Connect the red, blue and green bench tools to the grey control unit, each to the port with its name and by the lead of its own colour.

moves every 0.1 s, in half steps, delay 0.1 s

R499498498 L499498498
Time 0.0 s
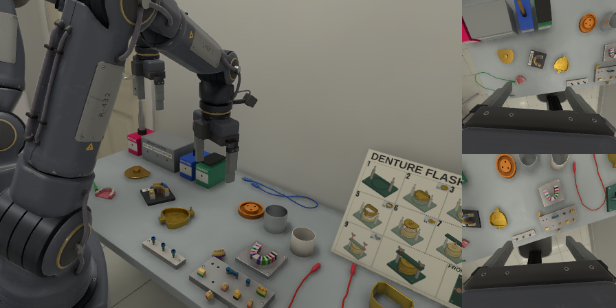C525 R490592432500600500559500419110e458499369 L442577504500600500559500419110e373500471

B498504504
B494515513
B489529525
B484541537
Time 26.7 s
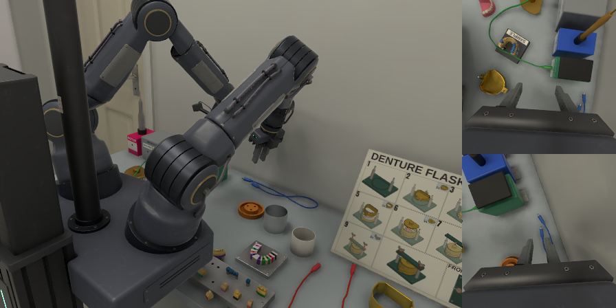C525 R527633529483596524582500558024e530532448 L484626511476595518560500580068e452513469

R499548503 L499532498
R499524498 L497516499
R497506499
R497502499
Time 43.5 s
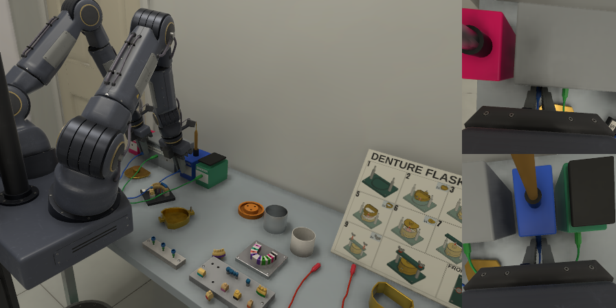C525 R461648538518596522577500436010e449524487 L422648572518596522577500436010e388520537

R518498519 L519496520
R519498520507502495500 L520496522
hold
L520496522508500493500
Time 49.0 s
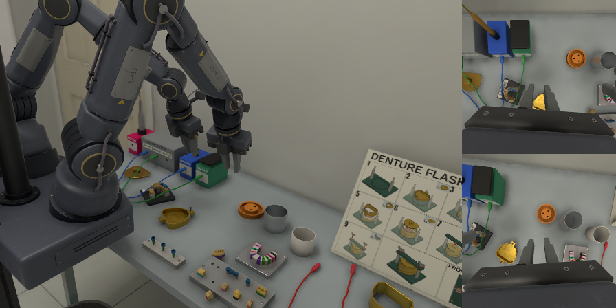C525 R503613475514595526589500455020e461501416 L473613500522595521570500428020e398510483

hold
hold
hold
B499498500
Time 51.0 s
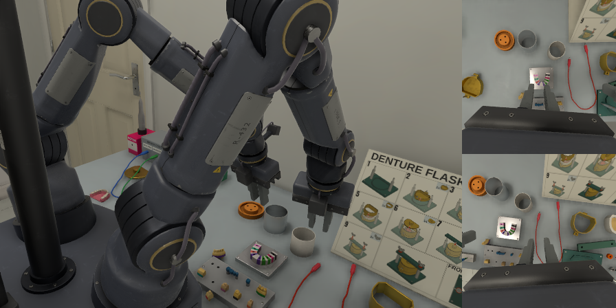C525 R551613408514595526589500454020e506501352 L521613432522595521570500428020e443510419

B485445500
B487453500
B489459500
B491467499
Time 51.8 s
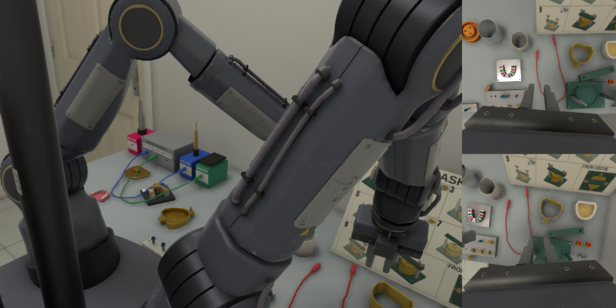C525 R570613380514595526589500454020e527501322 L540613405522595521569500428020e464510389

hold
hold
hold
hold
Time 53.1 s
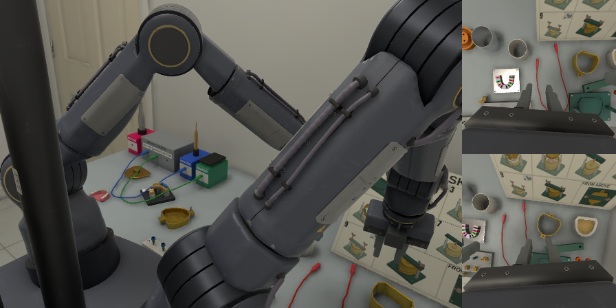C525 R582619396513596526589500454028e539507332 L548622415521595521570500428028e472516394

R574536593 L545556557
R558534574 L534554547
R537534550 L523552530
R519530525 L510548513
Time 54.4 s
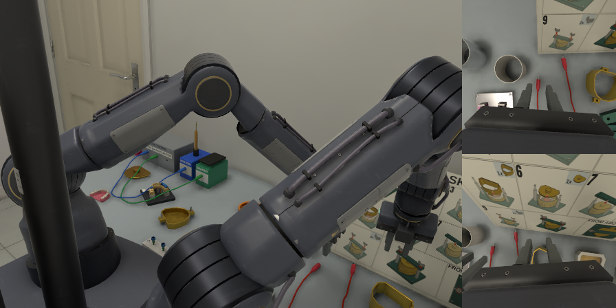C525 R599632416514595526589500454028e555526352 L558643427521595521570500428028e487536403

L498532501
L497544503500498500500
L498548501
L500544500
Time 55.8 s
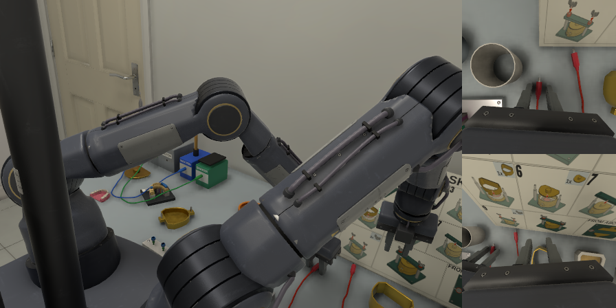C525 R599632416514595526589500454028e555526352 L558658428521596521571500430028e492546403

hold
hold
L501494497
L501480497
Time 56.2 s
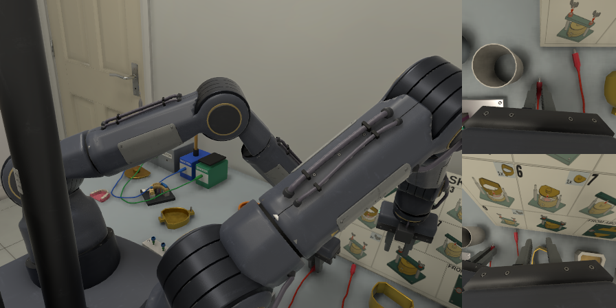C525 R599632416514595526589500454028e555526352 L558658428521596521571500430010e492546403

R481502512 L483450496
R448508532 L455416490
R426522547 L427410484
R420540552500498500500 L400432476
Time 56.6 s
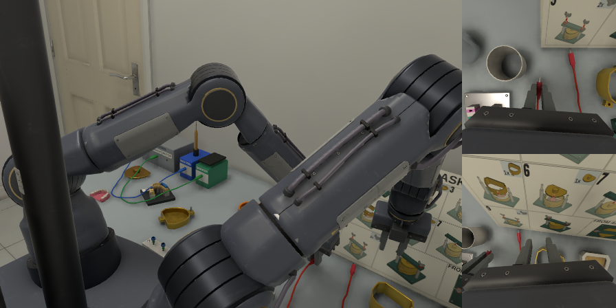C525 R592634421514595527589500454028e552525358 L553646426522595521571499430010e484530401

R440544539 L411466478
R469532519 L454486488
R491516506
hold
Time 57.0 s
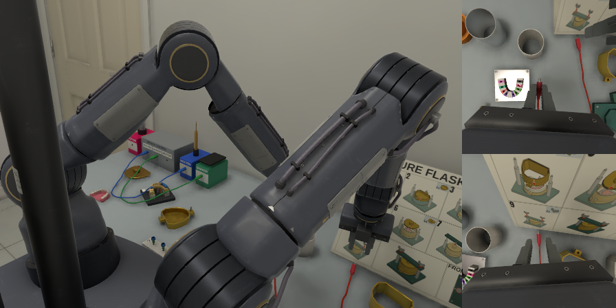C525 R582642427513596526589500455028e551527365 L539639423522595521571499430010e478522398

hold
hold
R497498499
R497500499
R497504499
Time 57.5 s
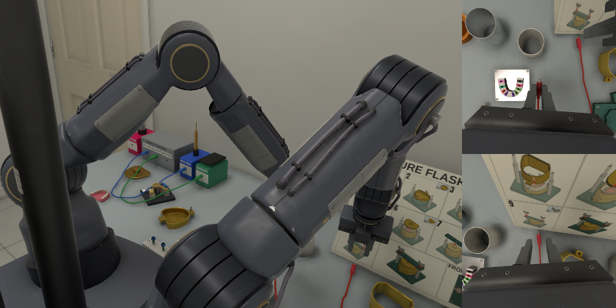C525 R582643427513596527589500455028e551528366 L539639423521596521571500430010e478522398

R497512499
R497526497499502498500
R497538497
R496544500500502500500
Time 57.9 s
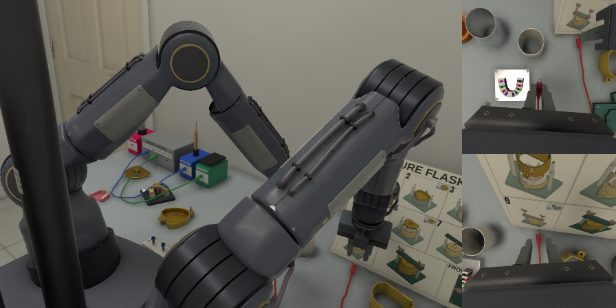C525 R582647427514596526589500454028e551529367 L539639423521595521571500430010e478522398

R497546499
R497542499
R497532499
R498516501
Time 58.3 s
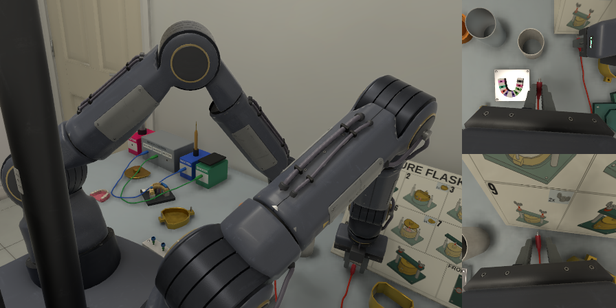C525 R582657427514596526588500453028e553536372 L539639423521596521571500430010e478522398

R498506501
hold
R498502501
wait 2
R498502501499500498472
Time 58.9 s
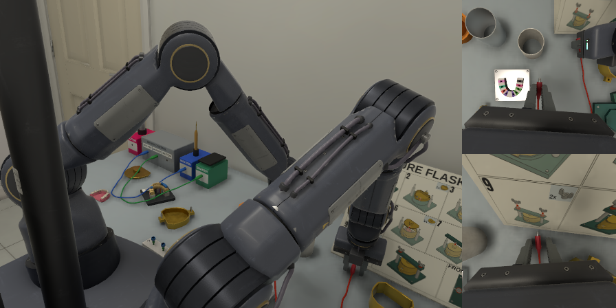C525 R582658427514596526589500453028e554537372 L539639423521595521571500430010e478522398

hold
hold
hold
hold
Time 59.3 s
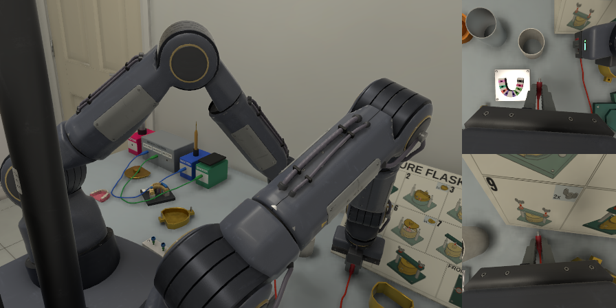C525 R582658427514596526589500454010e553537373 L539639423521595521571500430010e478522398

hold
R501498497 L497496499
R501492497 L497492499
R500470500 L497478499
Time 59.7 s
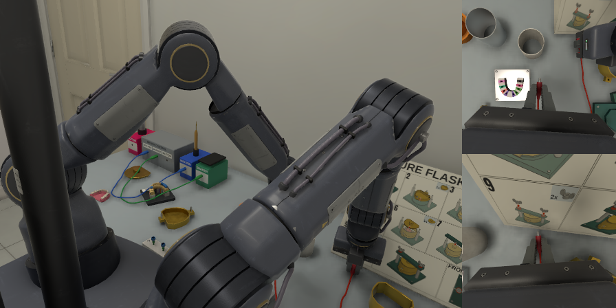C525 R582658427514596526588499453010e553536373 L539639423521596521571500430010e478522398

R498440501 L497458499
R496414500 L497438499
R496400500 L496428501
R492390501500502500500 L493422505500498500500
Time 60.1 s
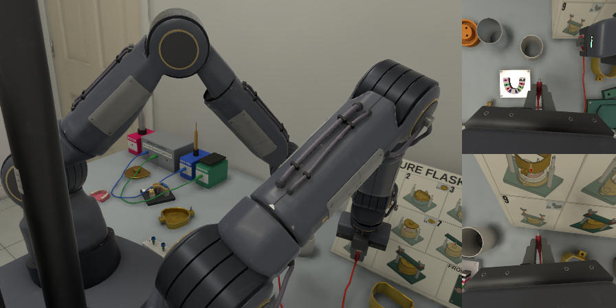C525 R582644427514596526588499453010e551529368 L539629423521595521571500430010e474518398

R484388502500506500500 L485420510
R467388505500506500500 L467420524500498500500
R447388506500506500500 L446420541500498500500
R429388507500508500500e445444460 L429420554500496500500
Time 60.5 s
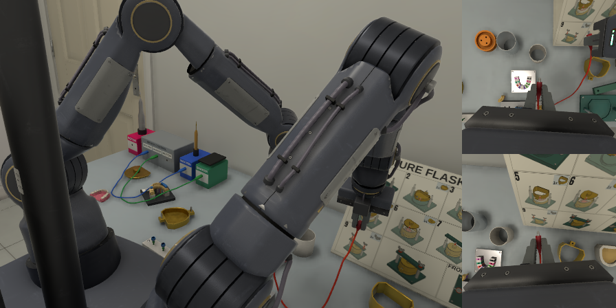C525 R578621427515595526587499450010e542516360 L534612427521595521572499431010e463509400

R421388508500508500500 L421420560
R419394509498506501500 L417424562501496502500
R419410509498506501500 L418434563
R419432509500508500500 L418450563500496500500
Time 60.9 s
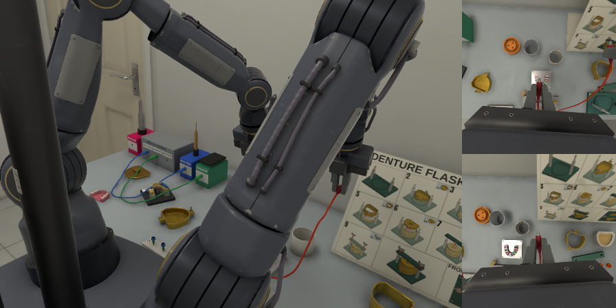C525 R559596429517596524584499445010e527503349 L515594441520596522574500433010e439498408

R419460509501508502500 L420472563
R419484509501506502500 L421488560501498502500
R419494509500506500500 L418496563501496502500
R419498509500506500500 L417498562
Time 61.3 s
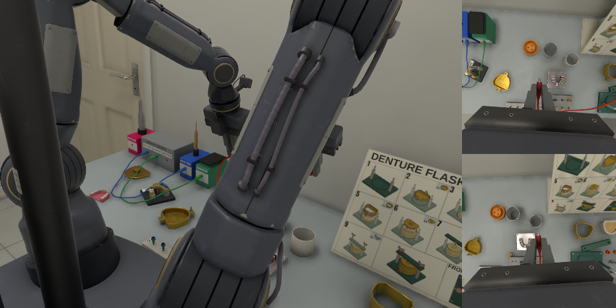C525 R544590431518596524581500441010e522500348 L500591453520596522575500434010e428496412

R419500509500506500500 L419500561500496500500
R425500507500506500500 L424500557
R433500505500506500500 L432498551
R451500502 L450498537
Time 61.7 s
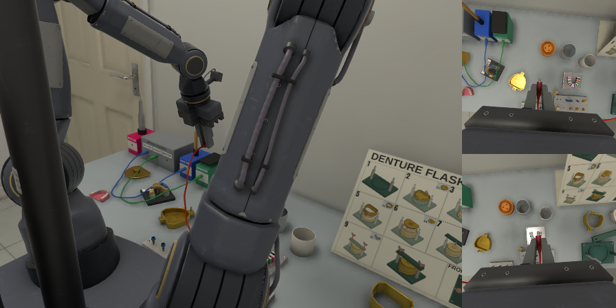C525 R526591433519595523578499437010e515498350 L482591468519596522576499436010e414496417

R470498501501502502500 L471498520500498500500
R487498499 L488498507
hold
hold
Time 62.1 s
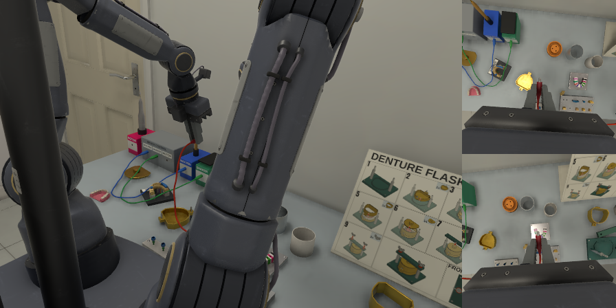C525 R522591434519596523577500436010e514498351 L478591471519596522577499436010e412496418

hold
hold
hold
R501500497 L502500495
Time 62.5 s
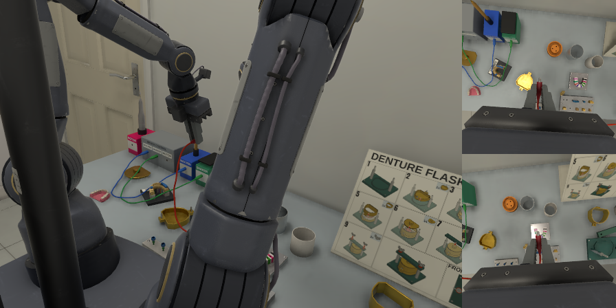C525 R522590434519596523577500436010e514498351 L478591471519596522577499436010e412496418

hold
hold
hold
hold
B500504500
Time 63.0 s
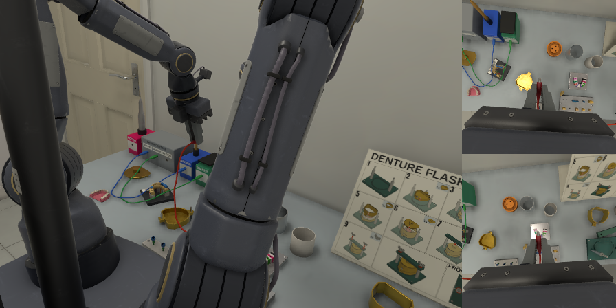C525 R522591434519596523577500436010e514498351 L478591470519596522577499436010e412496418

B500511500
B500519500
R496498500499500498500 B500527500
R496498500 B500535500
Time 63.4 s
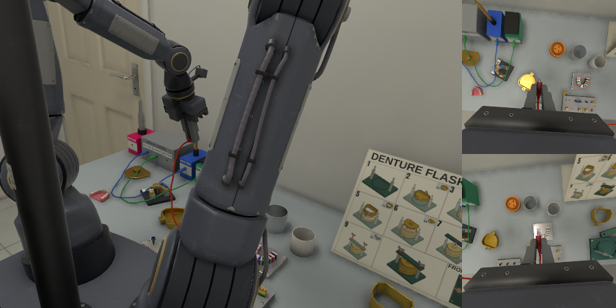C525 R517591438519596523577500436010e508498356 L473591475519596522577500436010e406496422

B500543500
B500549500
B500554500
B500558501
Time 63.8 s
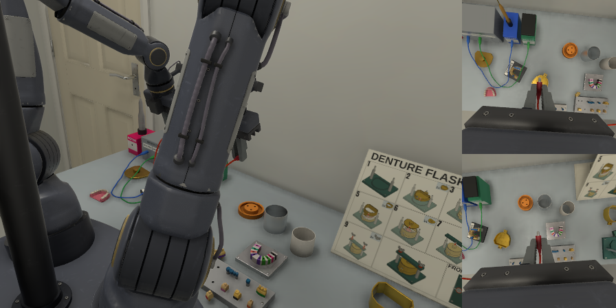C525 R501591451519596523577500436010e492498369 L457591488519596522577499436010e390496435

L499498498 B500563501
B500569500
B500571500
B500571500
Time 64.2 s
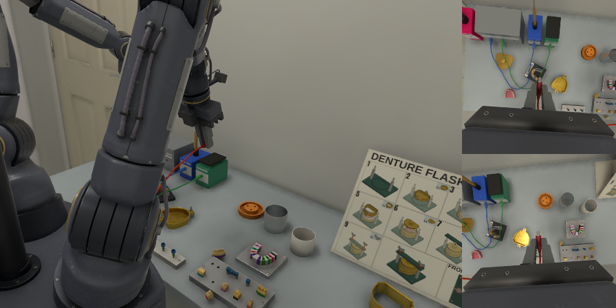C525 R479591470519596523577500436010e471498387 L435591506519596522577499436010e368496453

B500572500
B500571500
B500571501
B500568501
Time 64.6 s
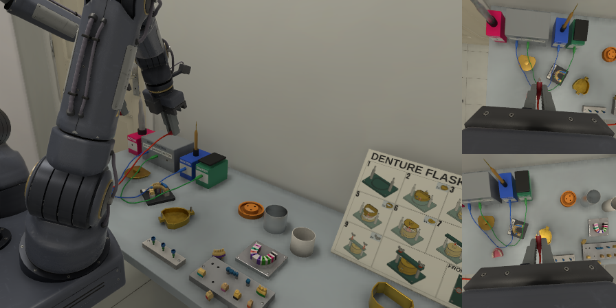C525 R458591487519596523577500436010e453498402 L414591523519596522577499436010e351496468

B500564500
B500558500
L502498495503500501500 B500553500
B500548500
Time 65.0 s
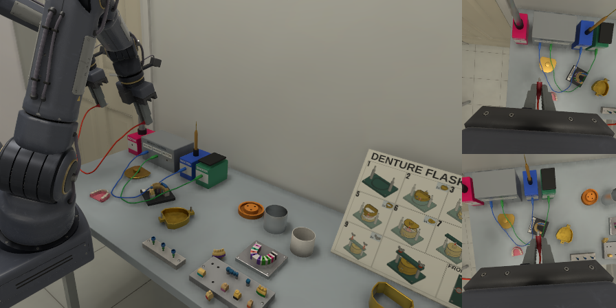C525 R437591504519596523577499437010e431498419 L393591541519596522577499436010e329496486

B500542500
B500534500
B500527500
B500519500
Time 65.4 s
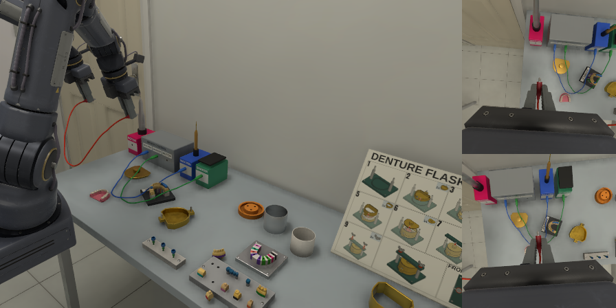C525 R423591516519596523577499436010e415498433 L379591552519595523577500436010e313496499

B500510501
hold
hold
hold
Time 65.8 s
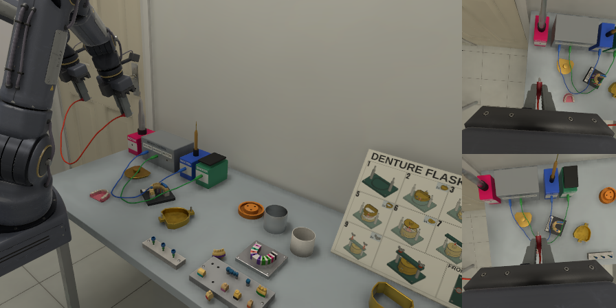C525 R421591517519596523577500437010e413498434 L377591554519596523577500437010e311496500

hold
hold
L499498498
hold
hold
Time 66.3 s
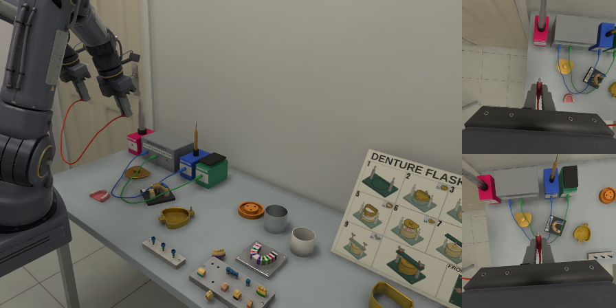C525 R421591517519596523577500437010e413498435 L377591554519596523577500437010e311496500

R501504502 L503504501
R506514509 L507514508
R514536525 L517536521
R523556541 L529556534
R530576555 L538576547
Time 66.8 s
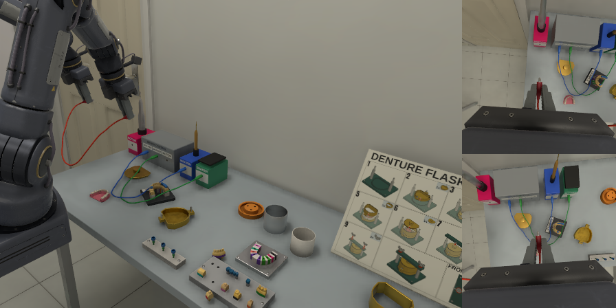C525 R422594520519596523577500437010e413499439 L379594556519596523577500437010e316496502

R533584560 L542584552
R532588563 L543588554
R532588563 L543588554
R533590562 L543588554
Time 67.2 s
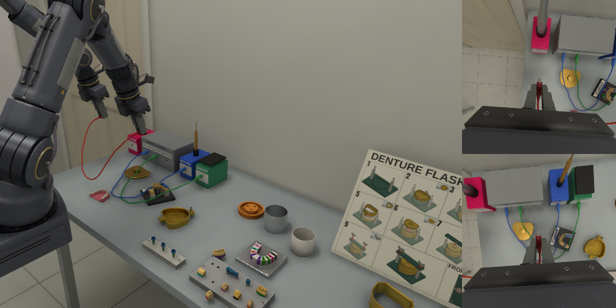C525 R429612533519596522577499437010e416509457 L388613567518596523577500437010e335504514

R533590560 L544588551
R528592554 L539592545
R522588539 L529588534
R513580521 L516578519
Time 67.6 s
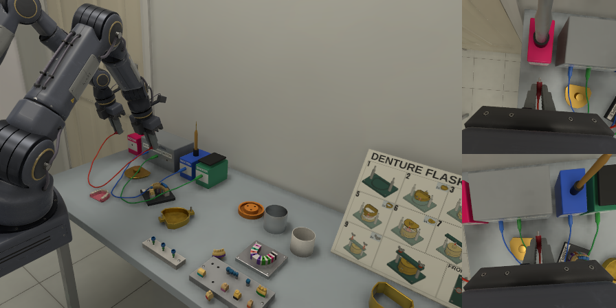C525 R436632546519596522577499437010e420524474 L397632578518596523577500437010e350518527

R504566509 L507566508
R501540502 L501540502
R499522498 L499522498
hold
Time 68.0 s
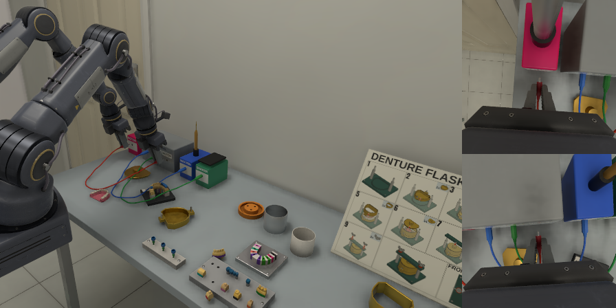C525 R438647549519596522577500437010e420534481 L399647581519596523577500437010e356528533

hold
hold
hold
R504498499500502500500 L501498502
R509498501 L500498506500502500500
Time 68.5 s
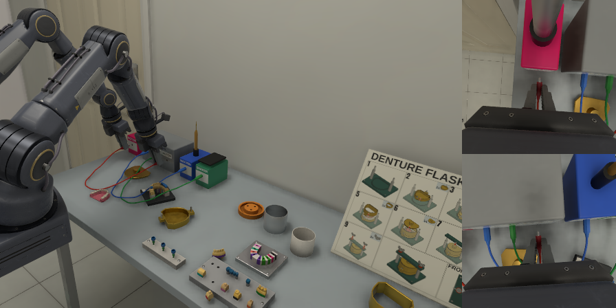C525 R438648549519596523577500437010e420535482 L399648581519595523577500437010e356529533

R510500503 L501500508
R509500505501500502500 L504500509
R510498509 L508498510
R511498511 L511498511
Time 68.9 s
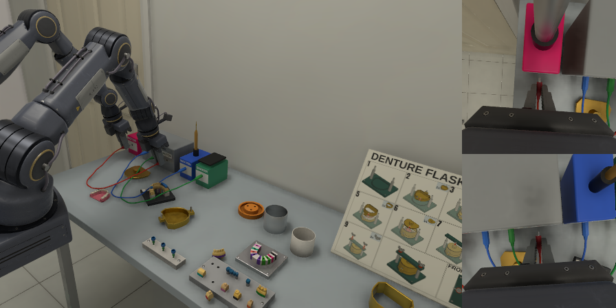C525 R440648550519596522577500436010e421536482 L400648583519596523577500436010e356530534

R509500512 L511498511
R511498511 L509498512
R514496514 L512496514501500497500
R518496519503500497500 L516496517503500497500
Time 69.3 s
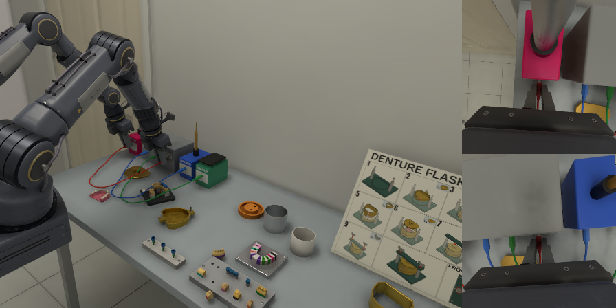C525 R441648552517596522577500436010e424539483 L402648586518596522577500436010e356532536

R521496520505500496500 L519496520505500496500
R520496518507502495500 L520498522507500495500
R520496518 L516498519507500495500
R521498520 L517498521
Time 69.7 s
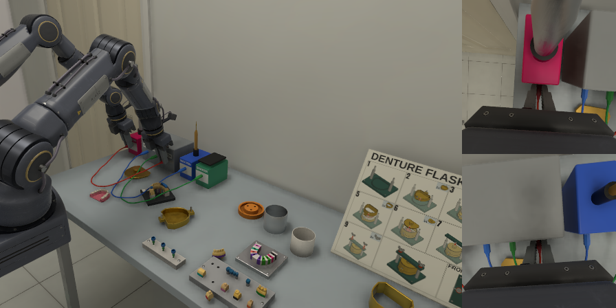C525 R442648554518596522577500436010e424540483 L403648587519596522577500436010e357534536

R521498520507500495500 L519498520507500495500
hold
hold
R516498513505502496500 L512498515
